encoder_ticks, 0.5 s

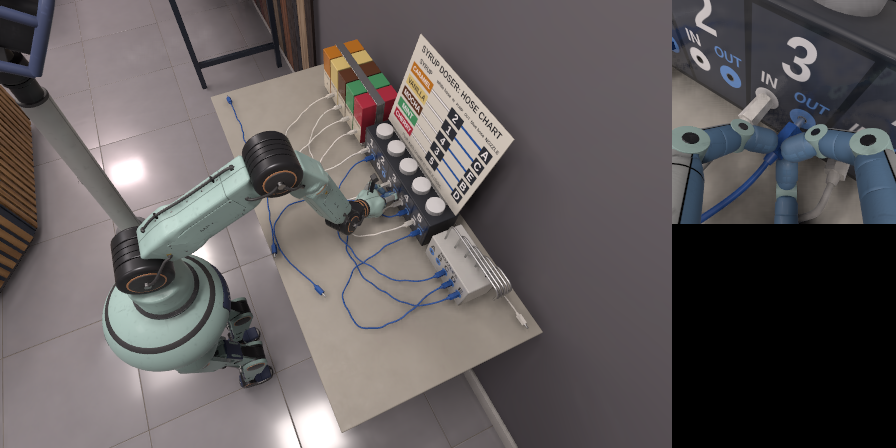R joints 1 51 104 -34 -43 121, 674 77 48, 80 36 -49, 25 -93 -27, 8, tips 0 -14 134, 6 3 129, -12 10 134. Torso joints 316. Base. Camera 247 -498 1086, 19 45 -87, 92 -40 -1
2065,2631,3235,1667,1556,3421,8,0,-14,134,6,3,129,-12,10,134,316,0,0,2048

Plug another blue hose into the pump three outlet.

2043,2654,3253,1822,1460,3313,0,0,-4,128,2,0,126,0,0,124,316,0,0,2048
